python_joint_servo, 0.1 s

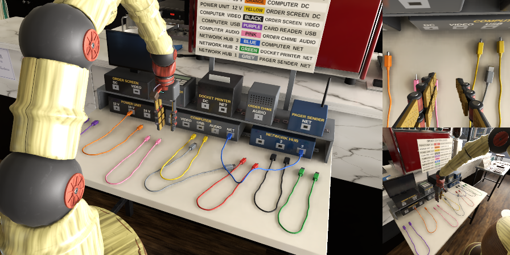R joints -32 30 27 78 -1 39 8, 605 358 79, 9 5 -100, 42 -91 -1, 36. Torso joints 171. Base. Camera -83 -434 682, 62 60 -51, 71 -70 3
arm.servo_j([-0.558, 0.524, 0.469, 1.364, -0.009, 0.679, 0.134])
arm.gripper.move(0.036)
torso.move(0.171)
base.move(0.000, 0.000, 0.000)

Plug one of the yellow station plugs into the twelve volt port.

arm.servo_j([-0.478, 0.533, 0.470, 1.349, -0.006, 0.641, 0.034])
